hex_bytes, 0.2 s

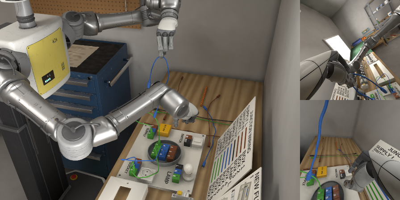R 101 763 968, -21 93 29, 80 -1 60, 14, tips 15 29 134, 16 72 135, 7 47 80, -11 43 71. L 31 492 1015, -4 94 -33, 13 33 94, 0, tips 19 -46 123, 19 -58 124, 7 -49 68, -11 -47 60. Base. Camera 966, -2 56 83, 100 3 0

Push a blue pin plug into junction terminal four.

800800800800800800DD680080080080080080080080080080080080080B7FC8028128107FDFFF800800800800800800800800800800800800800800800
